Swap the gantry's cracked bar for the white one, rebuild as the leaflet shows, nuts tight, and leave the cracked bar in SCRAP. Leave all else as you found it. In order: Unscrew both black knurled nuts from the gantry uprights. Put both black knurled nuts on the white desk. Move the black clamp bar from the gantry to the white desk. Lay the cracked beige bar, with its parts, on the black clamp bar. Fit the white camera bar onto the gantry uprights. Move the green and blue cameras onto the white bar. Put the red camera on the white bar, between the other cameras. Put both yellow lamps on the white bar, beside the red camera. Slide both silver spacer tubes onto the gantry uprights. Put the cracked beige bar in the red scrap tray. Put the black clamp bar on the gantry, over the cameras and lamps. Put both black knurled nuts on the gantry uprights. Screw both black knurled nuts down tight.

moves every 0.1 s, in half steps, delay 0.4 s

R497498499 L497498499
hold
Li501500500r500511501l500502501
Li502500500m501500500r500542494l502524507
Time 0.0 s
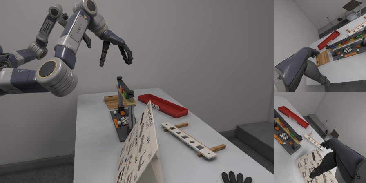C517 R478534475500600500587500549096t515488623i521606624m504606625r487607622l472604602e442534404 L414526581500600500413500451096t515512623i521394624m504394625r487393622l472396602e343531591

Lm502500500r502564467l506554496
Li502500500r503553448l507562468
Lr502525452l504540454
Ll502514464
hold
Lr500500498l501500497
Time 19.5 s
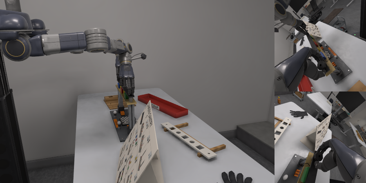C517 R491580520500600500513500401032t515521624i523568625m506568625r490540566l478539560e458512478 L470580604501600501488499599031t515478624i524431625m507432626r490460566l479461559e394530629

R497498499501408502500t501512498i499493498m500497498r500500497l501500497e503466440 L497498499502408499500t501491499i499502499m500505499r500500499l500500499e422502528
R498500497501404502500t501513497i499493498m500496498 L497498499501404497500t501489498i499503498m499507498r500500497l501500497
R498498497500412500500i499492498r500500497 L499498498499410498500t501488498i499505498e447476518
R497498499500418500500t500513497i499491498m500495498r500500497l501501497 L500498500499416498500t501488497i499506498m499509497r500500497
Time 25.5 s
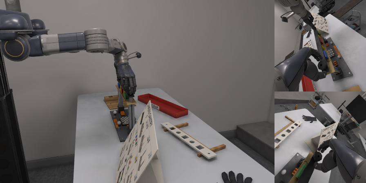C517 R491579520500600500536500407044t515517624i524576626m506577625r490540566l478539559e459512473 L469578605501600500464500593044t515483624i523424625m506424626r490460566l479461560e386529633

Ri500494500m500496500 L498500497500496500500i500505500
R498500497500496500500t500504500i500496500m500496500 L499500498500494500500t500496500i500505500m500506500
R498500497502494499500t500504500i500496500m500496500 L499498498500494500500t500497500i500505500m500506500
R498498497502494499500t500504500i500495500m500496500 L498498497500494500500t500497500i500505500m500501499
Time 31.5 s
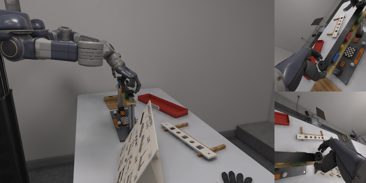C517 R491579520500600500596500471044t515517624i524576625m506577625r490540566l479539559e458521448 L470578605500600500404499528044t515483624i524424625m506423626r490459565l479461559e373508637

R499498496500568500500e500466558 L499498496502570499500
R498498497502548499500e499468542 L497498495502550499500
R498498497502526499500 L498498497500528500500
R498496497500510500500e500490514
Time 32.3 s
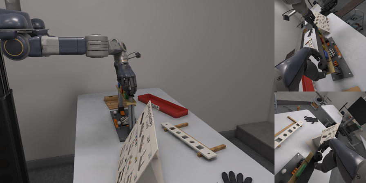C517 R491579520500600500539500408044t515517624i524576625m506577625r490540566l479539559e459517471 L470579605500600499461501592044t515483624i524424625m506423626r490459565l479461559e385529633

Rt500505500i500495500m500495500 Lt500495500i500505500m500506499
R499500498500498500500 L498498497501498502500
R499500498500496500500i500495500m500495500e501490502 L499500498500496500500i500505500m500505500
R498500497500494500500t500504500i500495500m500495500e500482500 L499500498500494500500t500496500i500505500m500504500e502498499
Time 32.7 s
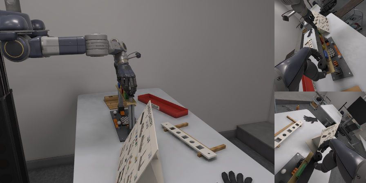C517 R491578520500600500539500408044t515517624i524576625m506577625r490540566l479539559e459516472 L470579605501600500461500592044t515483624i524424625m506423626r490459565l479461559e386530633

R498500497502494499500i500495500m500495500e500484500 L496498498500494500500i500505500m500504500e500502500
R498500497500494500500t500504500i500495500m500495500 L496498498500494500500t500497500i500505500m500502500e500506500
R498498497500494500500t500499500i499500500m500495500 L499498498500494500500t499500500i499500500m500499500
R498498497500492500500t500502500i499499500m500499500 L499498498500492500500t500495499i499502499m500502499
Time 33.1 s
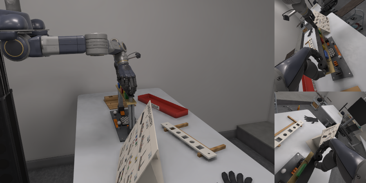C517 R491579520500600500541500409035t515522624i524571625m506571625r490540566l479539559e459515472 L470579605501600500460500591034t515478624i524429625m506429625r490459565l479461559e386530633

R499498498500484500500t500509498i499495499m500497498r500501499l500500499 L498498497502484499500t501489498i499505499m500506498r500500497l500500498
R497498499500470500500t500516496i499492498m500494497r500500497l501500497 L498498497502468499500t502483496i499509498m500509497l501500497
R496498498502452499500t500516496 L497498499500452500500
R498498497502432499500i499491498m500492498r500500497e500478450 L497498499500432500500t502484496i499509498m500509498r500500497l501499497e455486515
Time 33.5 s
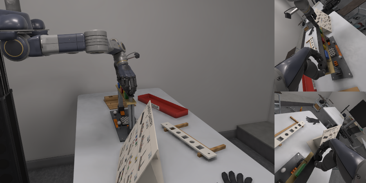C517 R491579520500600500545500411031t516522625i524569626m506567626r490540566l479539559e459513471 L470579605500600500455500589031t515477624i524431626m506430625r490459565l479461559e384530633

R498498497500418500500t499514497r500500497l501501497 L498498497502418499500
R498498497500418500500t499515497 L498498497502418499500r500500497l500500498
R499498498500424500500t499516496m499492497r500500497 L498498497500422500500t503484496r500500497l500500498
R499500498500426500500t499517496i499491498r500500497l500500498 L499498498500426500500t503485496i499508498m499508497l500500498e498474504
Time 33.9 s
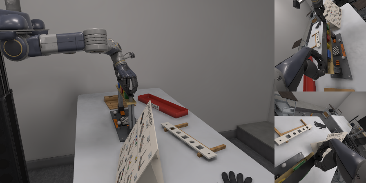C517 R491579520500600500564500423028t516524624i524568625m506567625r490540564l479539557e460511466 L470579605500600500437500577028t515475624i524432625m506431625r490459563l479461557e379531635

R499500498500426500500l500500498 L499498498500426500500t502489498i499506499m499506498r499499497l500499498
R496498498500426500500m500492497r500501497 L498498497500424500500l500499498
R498498497500426500500e479496435 L499498498500422500500
R499500498501424502500l500501499 L500498500499422498500r500499499l500499499
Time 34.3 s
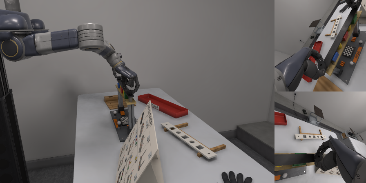C517 R491579520500600500598500479028t516524624i524567626m506566625r490540560l480540554e459508452 L469579605500600501402499522028t515475624i524433625m507432625r491460559l479460554e371524638

R497500499501424502500e479498449 L500498500501424497500t502487497e560504482
R496500498501426502500r499501499 L499498498502424499500i499506498r500498499
R498500497500430500500 L499498498500428500500t502485497i499507498m500507498
R501500497502434499500r499501499l500501499 L499498498500432500500t502484496i499508498e567508467
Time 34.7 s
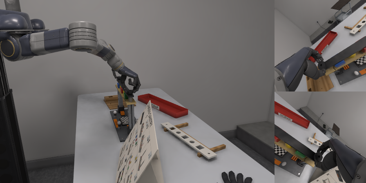C517 R491579520500600499596500527028t516524624i524567626m506566625r491541557l479540552e455506437 L469579605499600501404500474028t515476624i524433626m506432625r490459557l478459552e376521637

R499500498500434500500 L497498499500434500500t502483496
R499500498500432500500e499576496 L497498499500432500500m500508497e562506464
R497498499500428500500e501606509 L497498499500428500500
R497498499500424500500e504608531 L497498499501426502500e562492459
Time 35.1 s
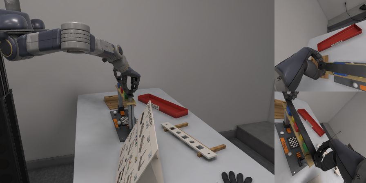C517 R491579520500600499563500578027t516524624i524567626m506566625r490542556l479541551e451507428 L470579605500600501437501422028t515475624i524433625m506432625r490457556l478458551e388523633

R497500499499420498500e511582553 L496500498501424502500t502487497i499507498m500506498e561466457
R497500499499418498500 L497500499500420500500t502489497e555448456
R497500499500434500500 L497498499500434500500e542456462
R497498499500456500500 L497498499500456500500e528474474
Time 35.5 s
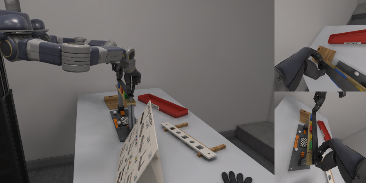C517 R492578520500600500516500599028t516524624i524567626m506566625r490542556l478542551e451522426 L470579605500600501485501401028t515475624i524433626m506432625r490457556l478458551e401525626

R497498499499476498500 L497498499500478500500i498506498
hold
L496498498
hold
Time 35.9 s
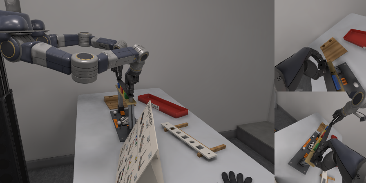C517 R492579520500600501465499594027t516524624i524567626m506566625r490542556l478542551e454533437 L470578605499600501535501406028t515475624i524433625m506432625r490457556l478458551e412517617

hold
hold
hold
R497498499
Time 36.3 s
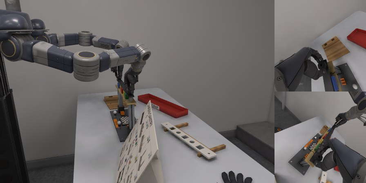C517 R491578520501600500459500591028t516524624i524567626m506566625r490542556l478542551e455532440 L470578605499600500541501409028t516475624i523432625m506432625r490457556l478458551e414515616

Rt499517495r500501500
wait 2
R497498499500502500500t499511497i499495498m500495498e502502506 L497498499500502500500t500493499i500504499m500504499e502488496
R497498499500508500500t500503500i500499500m500499500e498504497 L497498499500508500500t500498500i500501500m500501500e502478499
R497498499502524499500t500499500i500501500m500501500e492504481 L498498497500522500500t500501500i500499500m500499500e495472503
R496498498502542499500t501498500i500503500m500502500 L496498498500540500500t500502500i500497500m500497500
R496500498500564500500t501497500i500504500m500503500 L497498499500564500500t499504500i500497500m500496500
R497500499500582500500t501495500i500507500m500506500r500499501l500500501e479492449 L497498499499584498500t499506500i500495500m500494500r500501501l500500501e453474538
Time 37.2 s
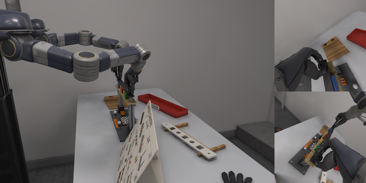C517 R492579520500600500460500592028t515524624i524567625m506567625r490543556l478542551e455532440 L470578605499600500539501408029t516476624i524432625m506431625r490457556l478458551e414514616

R497498499500586500500t500495500i500507500m500508499r500498503l500499504 L497498499499586498500i500495500m500495500r500502504
R496496501502582499500t500497500r500498506l501497504 L496498501500580500500r500501503l501502505
R498498501502578499500m500503500l500499504e496482486 L498498501500578500500r500501506l500501503
R498500501501578502500 L498500501500578500500i500499500l501502506
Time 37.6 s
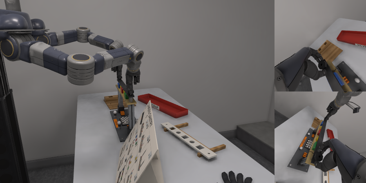C517 R491579520501600500489500599033t515521624i524569626m506570626r490543556l478542551e452533433 L470578605499600501511501401034t516478624i524429625m506429625r490457556l478458551e410509619

R497500499501578502500r500500502l500500502 L498500501500578500500r500500502
R497498499500580500500r500500502 L497498499500578500500r500500502l501501504
R500498500500580500500r500500502l501500502e524496544 L499498498499578498500r500500502e437496525
R500498500502580499500r500500502 L499500498497578499500
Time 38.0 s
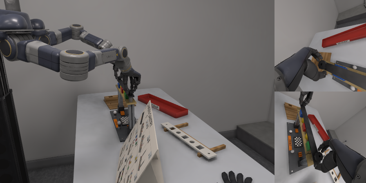C517 R491579520501600500555500584045t515517624i524576626m506577625r490540561l478540555e449528425 L470578605499600501444500417043t515483624i524424625m506424626r490459561l478460555e397505628

R500498500500580500500r500500502l501500502 L497500499498576501500r500500502
R500498500500572500500r500500502e524502566 L497498499500570500500
R499498498500566500500 L500498500499564498500r500501501
R498500497500564500500l500500501 L500498500499562498500r500501501
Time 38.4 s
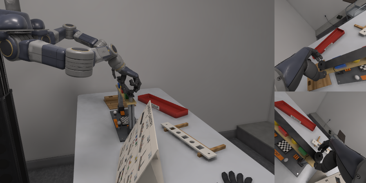C517 R491579520500600500592500539045t515517624i524576626m506577626r490540564l478540557e452527430 L470578605499600501407500462044t515483624i524424625m506424626r490459564l479461559e383504634

R497500499500564500500e514504568 L499498498500564500500e489568505
R499498498500566500500 L499498498502570499500e499598503
R499498498500570500500 L499498498502572499500e516614492
R497502499498574501500e506496570 L496500498500574500500e533600481
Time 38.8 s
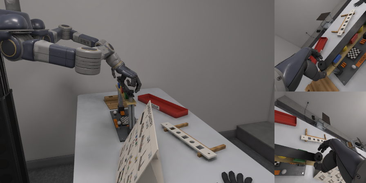C517 R491578520500600500599500487045t515517624i524576626m506577626r490540566l479539559e457528443 L470579605500600501401500512044t515483624i524424625m506424626r490459566l479461560e374505637

R499502498498578501500e506468570 L496500498500580500500
R499498496500570500500e505460562 L498500497500574500500
R498496497502550499500e502464539 L499498496500552500500
R498498497502528499500 L498498497502528499500
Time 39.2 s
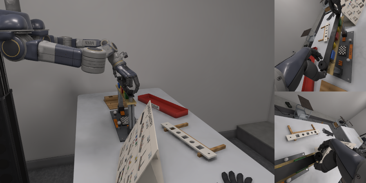C517 R491578521500600500580500440045t515517624i524576626m506577626r490540566l479539560e459529457 L470578605500600501420500559044t515483624i524424625m506424626r490460566l479461560e373524637

R498498497500512500500 L496496498503512501500
hold
hold
hold
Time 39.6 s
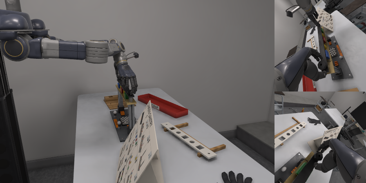C517 R491579521500600500546500411045t515517624i524576626m506577626r490540566l479539560e459522469 L470579605501600499454501589044t515483624i524424625m506424626r490460566l479461560e383531633

hold
hold
R499498496
hold
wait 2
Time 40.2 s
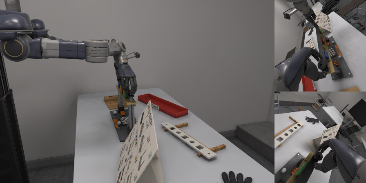C517 R491579521500600500543500410045t515517624i524576626m506577626r490540566l479539560e459522471 L470578605500600500457500590044t515483624i524424625m506424626r490460566l479461560e385530633

R499500498500498500500t500505500i500494500m500495500e501488504 L498500497500498500500t500495500i500505500m500505500
R498500497500496500500e501482497 L498500497500496500500
R498498497500494500500t500505500m500495500e501484497 L499498498500494500500i500505500m500505500
R498500497500494500500t500504500i500494500m500495500e501486502 L499498498502494499500t500496500i500505500m500505500
R498500497500494500500t500504500i500494500m500495500e501484502 L498498497502494499500t500496500i500505500m500506500
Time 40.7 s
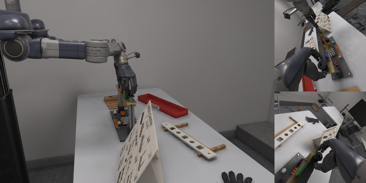C517 R492578520500600500543500410045t515517624i524576626m506577626r490540566l479539560e459522471 L470578605500600500457500590044t515483624i524424625m506424626r490460566l479461560e385530633

R498498497502494499500t500504500i500494500m500495500e502484499 L498498497500494500500i500505500m500501500
R497498499502492499500t500499500i499500500m500494500e501484497 L497498499500492500500t499500500i500501500m500501499
R499498498500488500500t500503499i499497499m500498499e501488494 L497498499500488500500t500493498i499503499m500504498r500500499l500500499
R499498498500474500500t500510498i499494498m500496498r500500498l500500499 L496500498500474500500t501487497i499505498m500508497r500500497l500500497
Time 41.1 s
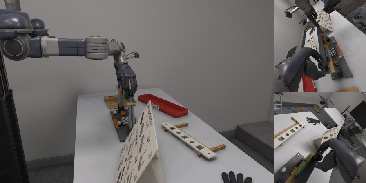C517 R492579520500600500547500411033t515522624i524570626m506571626r490540566l479539560e459518470 L470578605500600501454500589034t515478624i524429625m506429626r490460566l479461560e384530633

R496498498500458500500t500515497i499492498m500496498r500500497l501500497e501484473 L498500497499458498500t502488497m500506498l501500497
R496498498500438500500 L498498497500438500500i499506499m500506499r500500497
R498498497500422500500m500495498r500500497 L499496498500422500500t503489498r500500497l501499497
R498498497500418500500t499512497r500500497l501500498 L499496498500418500500m500507498
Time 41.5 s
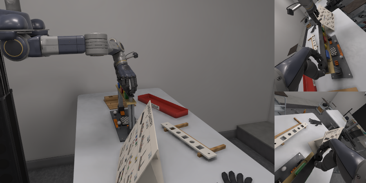C517 R492579520500600500552500415030t516522625i524567626m506566626r490540566l479539560e460515469 L470578605500600501448500585030t514477624i524432626m506431625r490460566l479461559e382530634

R498498497501422502500t499513497i499492498m500494498l500500498 L498498497499422498500t502487497i499507498r500500497
R499498498500426500500t499515497i499491498m500493498r500500497l500500498 L496498498500424500500t502485497i499508498m500508497r500500497l500500498
R499498498502424499500t500516496i499490498m500492497l500500498e484492429 L496498498500424500500l500500498e516482499
R498498497500422500500t500517496r500501497l500501498 L499498498500420500500t502484496r500499497l500500498
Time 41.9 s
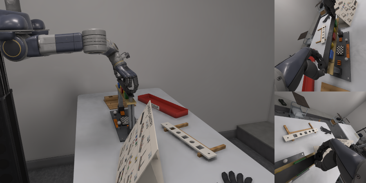C517 R492579521500600500584500445028t516524624i524567626m506567625r490540563l479540557e460511459 L470579605500600501417500555028t515475624i524432625m506432625r490460562l479461556e373529636

R498498497500422500500l500501498e476494432 L499498498499418498500i499508498m500508497l500499498
R499500498501422502500i499491497r500501498l500501498 L499498498499420498500t503484496
R496500498501422502500 L499498498500422500500r499499499e564502481
R499500498501424502500r500501498l500501499 L500498500500422500500
